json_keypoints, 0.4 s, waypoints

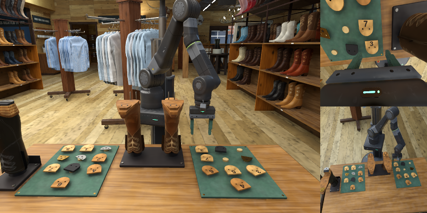R 330 338 814, 1 0 -100, 23 -97 0, 70. Base. Camera 1266 435 1209, -92 -29 -28, -30 95 -1
{"arm": {"points": [329.2, 337.8, 934.4, 319.6, 381.4, 814.3, 340.5, 294.2, 814.5]}, "base": [0.0, 0.0, 0.000]}

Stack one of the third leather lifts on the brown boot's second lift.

{"arm": {"points": [326.3, 345.8, 850.7, 315.9, 389.1, 730.6, 336.1, 301.7, 730.9]}, "base": [-0.1, 0.1, 0.000]}
